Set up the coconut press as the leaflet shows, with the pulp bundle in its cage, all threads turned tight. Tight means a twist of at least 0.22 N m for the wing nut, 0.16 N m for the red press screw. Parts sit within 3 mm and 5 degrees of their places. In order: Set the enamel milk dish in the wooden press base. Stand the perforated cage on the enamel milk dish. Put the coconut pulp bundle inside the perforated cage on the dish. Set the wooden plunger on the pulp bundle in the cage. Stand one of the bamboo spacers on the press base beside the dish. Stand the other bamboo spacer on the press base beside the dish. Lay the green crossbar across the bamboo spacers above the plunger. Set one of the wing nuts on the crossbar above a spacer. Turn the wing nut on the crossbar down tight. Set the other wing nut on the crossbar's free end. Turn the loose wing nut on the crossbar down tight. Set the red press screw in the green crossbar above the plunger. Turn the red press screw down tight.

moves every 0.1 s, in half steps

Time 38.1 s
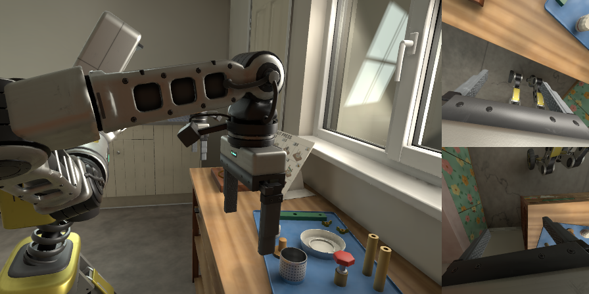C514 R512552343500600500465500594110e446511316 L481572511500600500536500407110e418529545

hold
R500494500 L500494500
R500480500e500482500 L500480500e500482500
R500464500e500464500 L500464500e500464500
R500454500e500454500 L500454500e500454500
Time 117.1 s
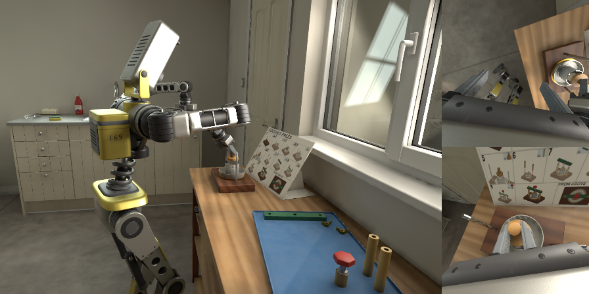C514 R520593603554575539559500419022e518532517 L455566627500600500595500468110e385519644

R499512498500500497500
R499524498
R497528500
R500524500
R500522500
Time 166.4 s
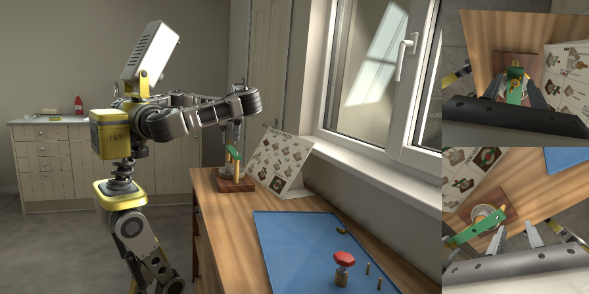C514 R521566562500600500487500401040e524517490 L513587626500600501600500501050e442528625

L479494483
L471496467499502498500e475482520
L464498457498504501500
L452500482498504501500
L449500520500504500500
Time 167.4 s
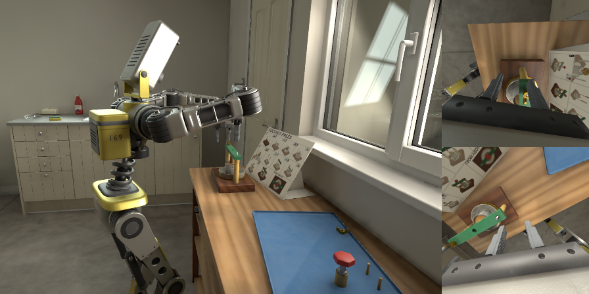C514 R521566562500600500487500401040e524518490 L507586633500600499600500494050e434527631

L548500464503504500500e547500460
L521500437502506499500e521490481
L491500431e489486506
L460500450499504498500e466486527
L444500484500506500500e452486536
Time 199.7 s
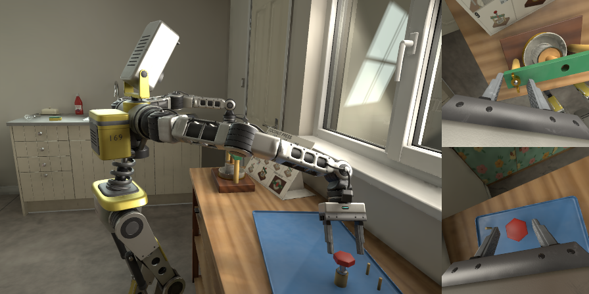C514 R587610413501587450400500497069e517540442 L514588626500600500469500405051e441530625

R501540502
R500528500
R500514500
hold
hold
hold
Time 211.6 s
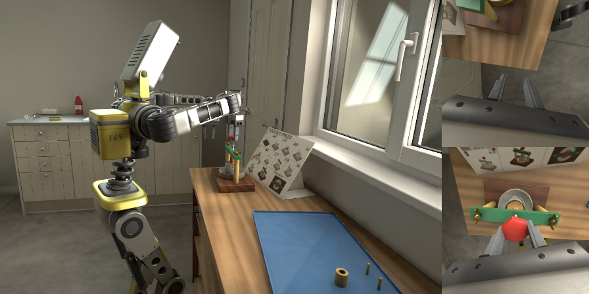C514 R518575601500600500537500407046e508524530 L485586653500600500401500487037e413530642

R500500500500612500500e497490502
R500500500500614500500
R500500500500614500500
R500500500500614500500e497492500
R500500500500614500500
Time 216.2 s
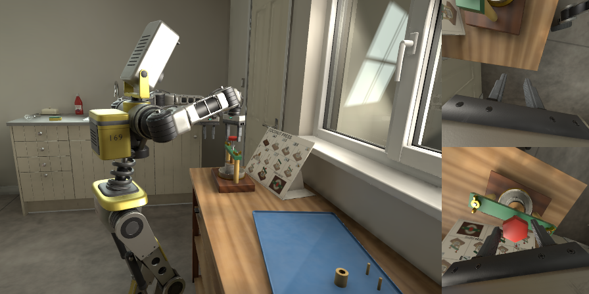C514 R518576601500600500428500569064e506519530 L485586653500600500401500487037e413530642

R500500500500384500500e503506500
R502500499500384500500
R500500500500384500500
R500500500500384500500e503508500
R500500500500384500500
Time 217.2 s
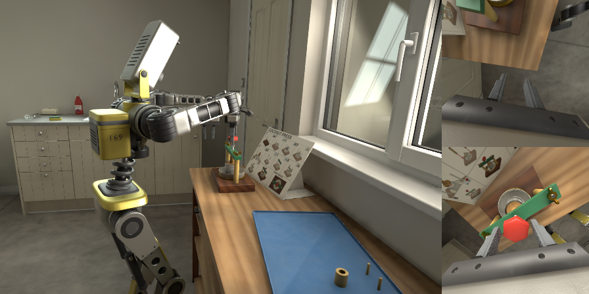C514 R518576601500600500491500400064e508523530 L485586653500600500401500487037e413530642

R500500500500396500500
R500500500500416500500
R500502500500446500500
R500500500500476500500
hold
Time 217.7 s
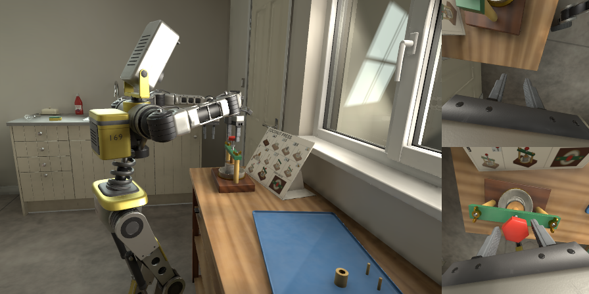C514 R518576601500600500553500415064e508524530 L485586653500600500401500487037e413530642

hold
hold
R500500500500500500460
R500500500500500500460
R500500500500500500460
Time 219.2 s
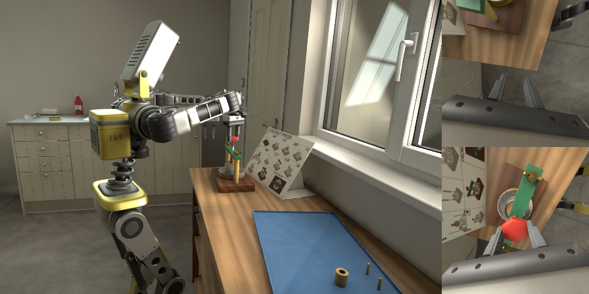C514 R518576601500600500421500439046e508522530 L485586653500600500401500487037e413530642

R501500502499616498500e494490502
R501500502499616498500
R501500502500616500500
R501500502500616500500e494490502
R501500502499616498500
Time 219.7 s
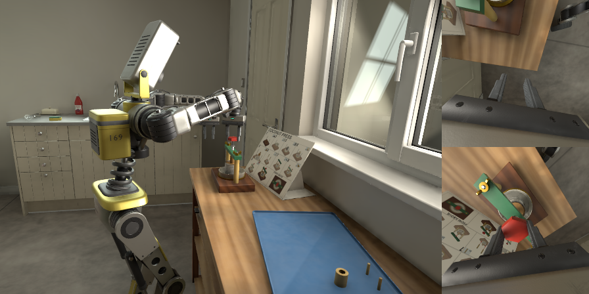C514 R518576601500600500409500540046e507520530 L485586653500600500401500487037e414530642

R501500502500616500500
R501500502500616500500e494488502
R501500502500616500500
R501500502500616500500
R501500502500616500500
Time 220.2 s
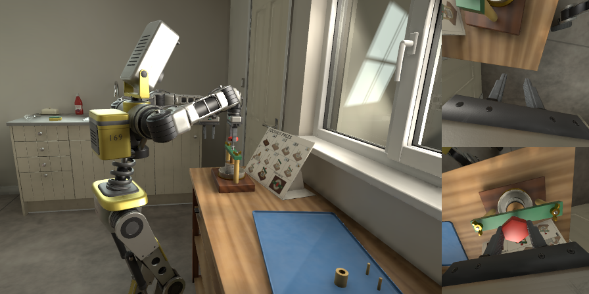C514 R518576601500600500492500600046e506518530 L485586653500600500401500487037e413530642

R501500502500616500500e492490503
R501500502500616500500
R501500502500616500500e491488505
R501500502500616500500
R500500500500616500500
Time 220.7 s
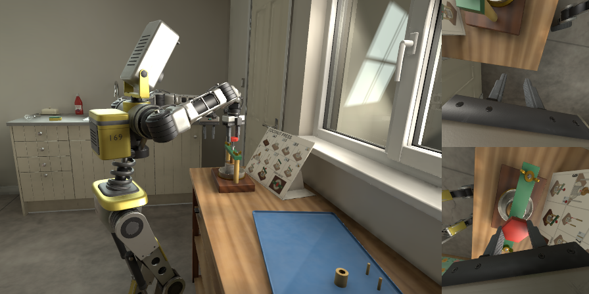C514 R518577601501600500577499563046e504515531 L485586653500600500401500487037e414530642

R500500500500604500500e491490505
R500500500500584500500
R500500500500556500500
hold
R500500500500506500500
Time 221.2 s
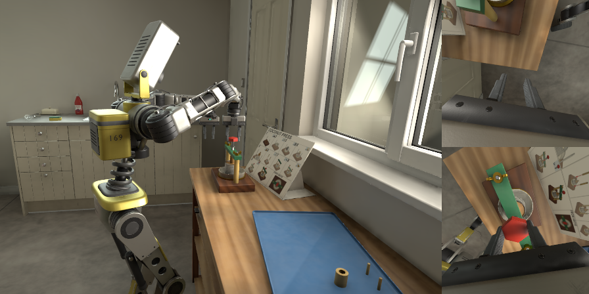C514 R518577601501600500600499504046e503513531 L485586653500600500401500487037e413530642

hold
hold
R500500500500500500518
hold
hold
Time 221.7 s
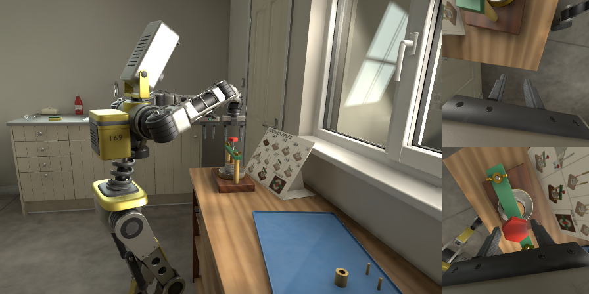C514 R518577601501600500600499503064e503513531 L485586653500600500401500487037e413530642

hold
R500500500500482500500
R500500500500454500500
R500500500500424500500e506506501
R500500500500400500500
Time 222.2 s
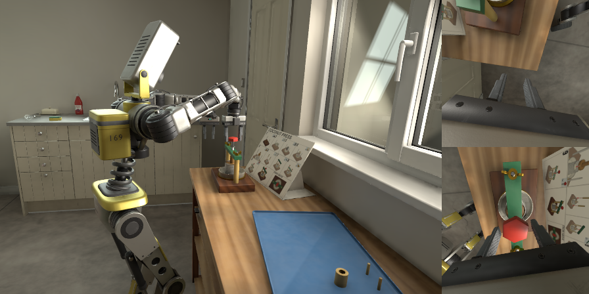C514 R518577601501600500590499543064e503514531 L485586653500600500401500487037e413530642

R500500500500388500500e506506498
R500500500498386501500
R500500500498386501500
R500502500500384500500e506510498
R502500499500384500500
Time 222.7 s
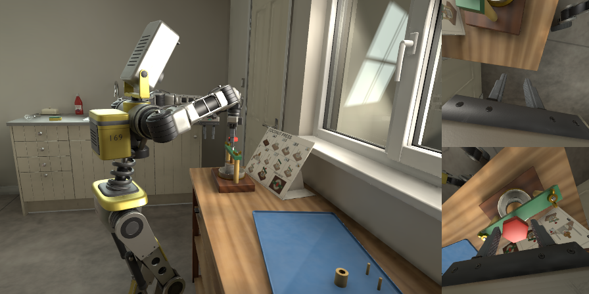C514 R518577601500600500516500599064e505517530 L485586653500600500401500487037e413530642

R500498500500384500500
R500500500500384500500e506508498
R500502500500384500500
R500500500500386500500e503506500
R500500500498386501500
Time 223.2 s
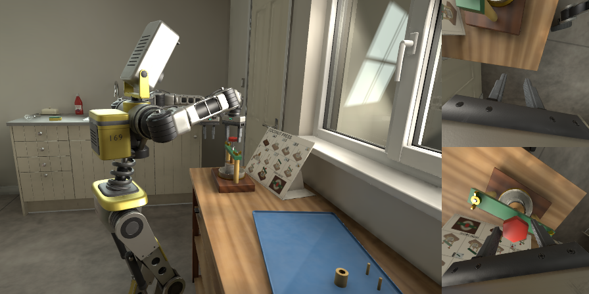C514 R518577601501600500415500553064e507520530 L485586653500600500401500487037e413530642

R500500500500384500500
R500500500500384500500e503506500
R500500500500384500500
R500500500500384500500
R500502500500384500500e503504500
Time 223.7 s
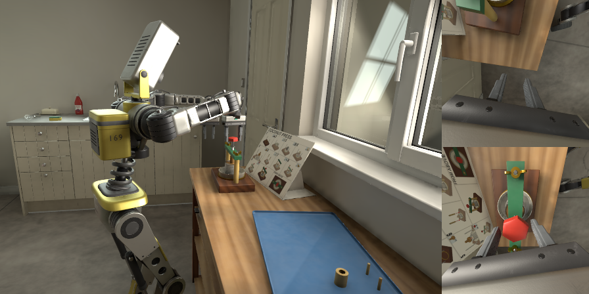C514 R518577601500600500413500450064e508522530 L485586653500600500401500487037e413530642

R500500500500386500500
R500498500500386500500
R500500500500384500500e501506502
R501500502500384500500
R500500500500384500500
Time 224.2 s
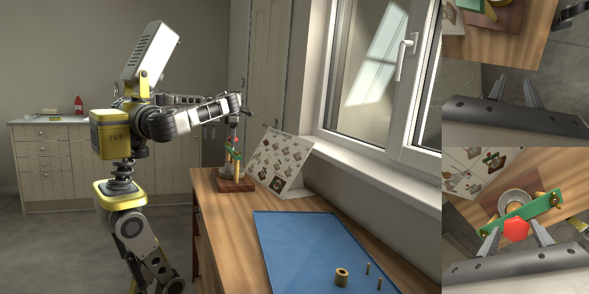C514 R518577601500600500502500400064e508523530 L485586653500600500401500487037e414530642

R500500500500396500500e502504499
R502500499500416500500
R500500500500446500500
R500500500500476500500
hold
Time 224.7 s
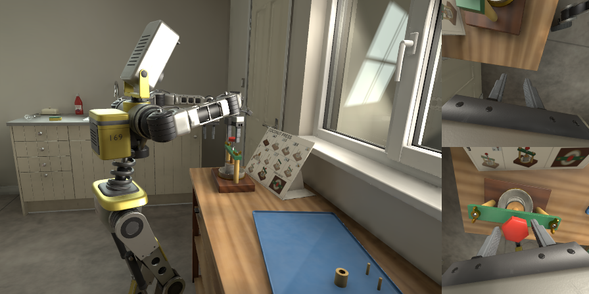C514 R518577601500600500553500415064e508525530 L485586653500600500401500487037e413530642

R500500500
hold
R500500500500500500460
R500500500500500500460
R500500500500500500460
R500500500500500500490
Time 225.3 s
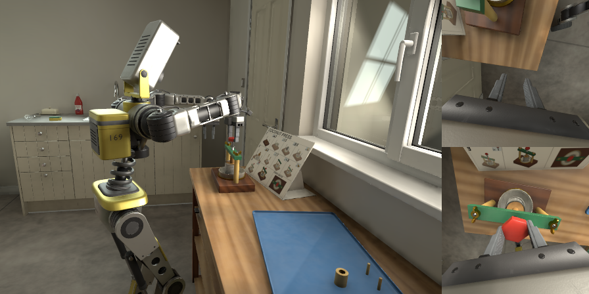C514 R518577601500600500553500415046e508525530 L485586653500600500401500487037e414530642

R500500500500516500490
R500500500500546500490
R500502500500576500500e497492500
R500502500500600500500
R498502501500612500500
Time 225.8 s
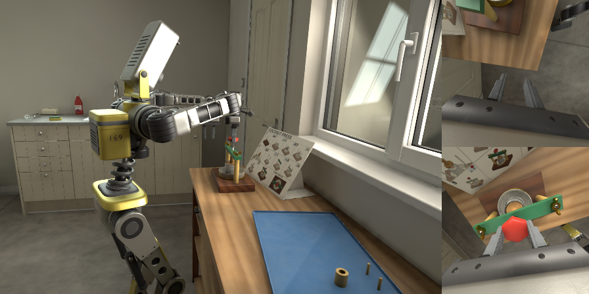C514 R518577601500600500505500400046e508524530 L485586653500600500401500487037e413530642

R498502501500616500500
R498502501500616500500e497490500
R498502501500616500500
R498502501500614500500
R500502503500614500500e496492501
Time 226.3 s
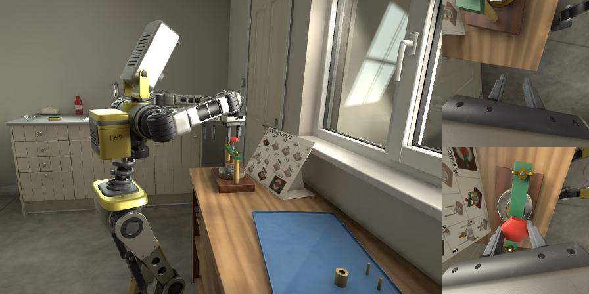C514 R518577601500600500415500448046e508522530 L485586653500600500401500487037e414530642

R500502503500616500500
R500502503500616500500
R500502503500616500500e496492501
R501502502500616500500
R501502502500616500500
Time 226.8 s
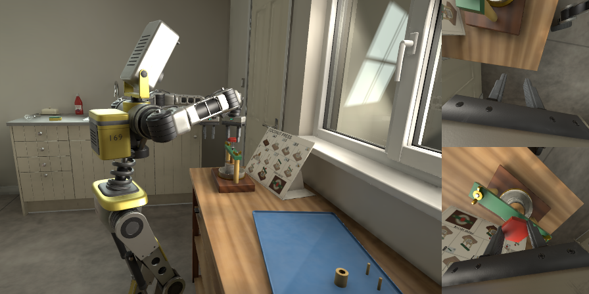C514 R518577601500600500419500559046e507520530 L485586653500600500401500487037e414530642

R501502502500616500500e495492504
R501502502500616500500
R501502502500616500500
R501502502500616500500e492488503
R501502502500616500500
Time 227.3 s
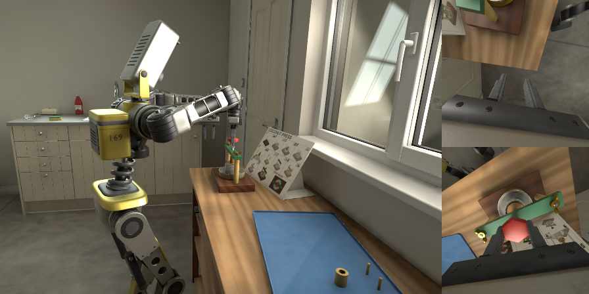C514 R518577601500600500513500599046e506518530 L485586653500600500401500487037e413530642

R501502502500616500500
R501502502500616500500e492490503
R501502502500616500500
R502502499500616500500
R502502499500604500500e492490503
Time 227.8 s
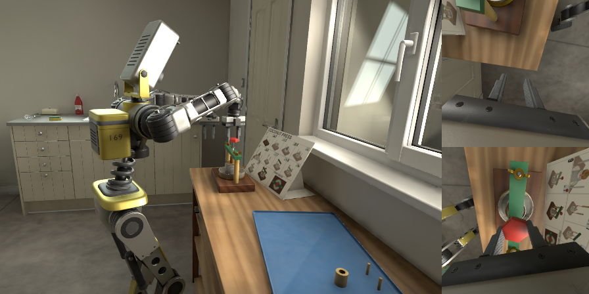C514 R518578601500600500593500536046e504515531 L485586653500600500401500487037e413530642

R500502500500584500500
R500502500500556500500
hold
R500500500500506500500
hold
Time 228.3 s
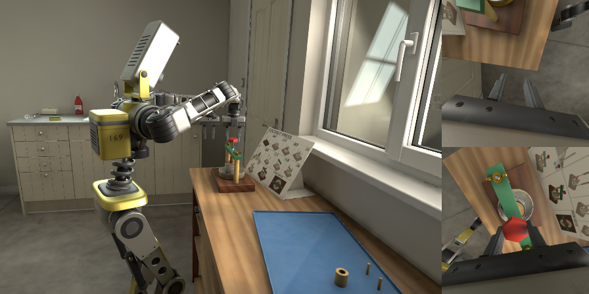C514 R518578601500600500600500503046e503514531 L485586653500600500401500487037e414530642

hold
R500500500500500500518
hold
hold
hold
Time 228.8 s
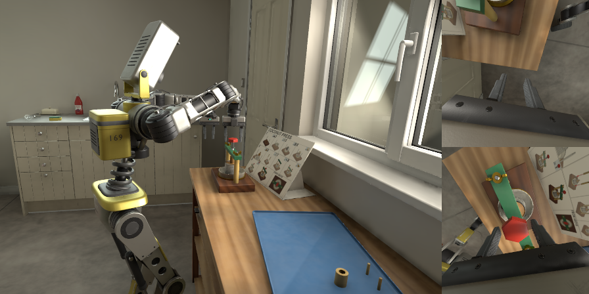C514 R518578601500600500600499503064e503514531 L485586653500600500401500487037e413530642

R500500500500482500500
R500500500500452500500
R502502499500424500500
R500500500500402500500e504506499
R500500500500390500500
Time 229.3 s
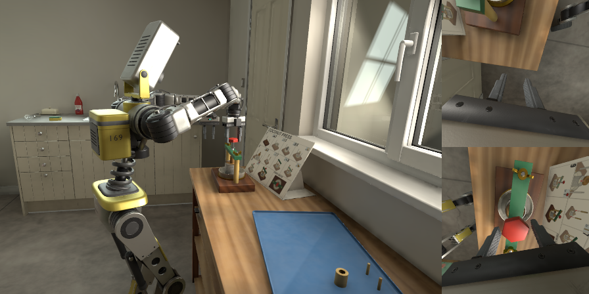C514 R518578601501600500579499561064e504516531 L485586653500600500401500487037e414530642

R500500500500384500500
R500500500498384501500e504510499
R500500500500384500500
R498500501500384500500
R500500500500386500500e504508499
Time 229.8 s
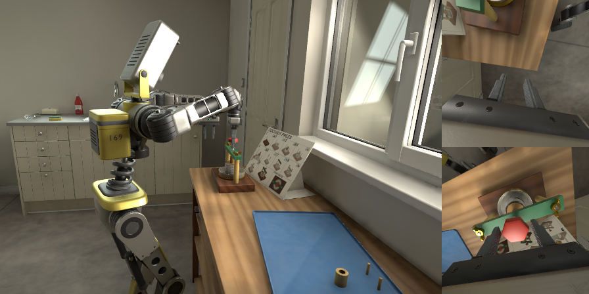C514 R518578601500600500484500599064e506519530 L485586653500600500401500487037e414530642

R500500500500386500500
R500500500500384500500
R500500500498384501500e501510502
R500500500498384501500
R500500500500384500500e502504499
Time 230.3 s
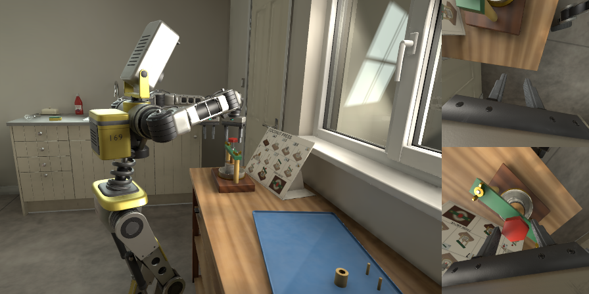C514 R518578601500600500406500533064e507521530 L485586653500600500401500487037e414530642

R500500500500384500500
R500500500500384500500
R500502500500386500500e503506500
R500500500500386500500
R500498500500384500500
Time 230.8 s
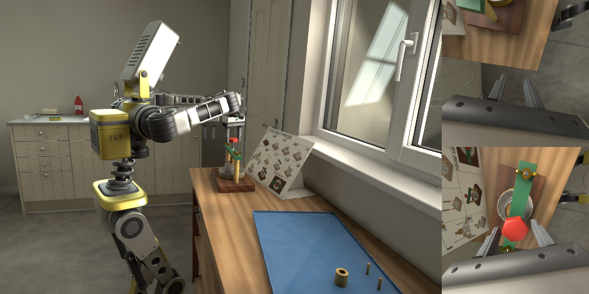C514 R518578601500600500426500433064e508523530 L485586653500600500401500487037e413530642

R500500500500384500500e503506498
R500502500500384500500
R500500500500384500500
R500500500500384500500e502504499
R503500500500396500500
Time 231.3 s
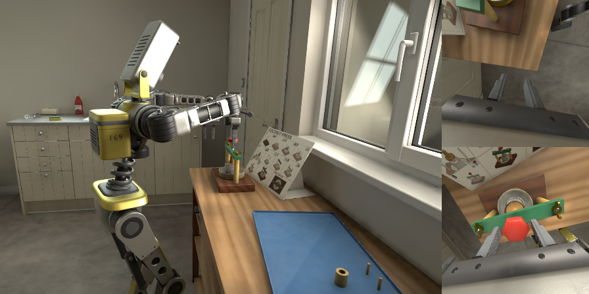C514 R518578601501600500523500403064e508525530 L485586653500600500401500487037e414530642

R500500500500418500500
R498500501500446500500
R500500500500474500500
hold
hold
hold
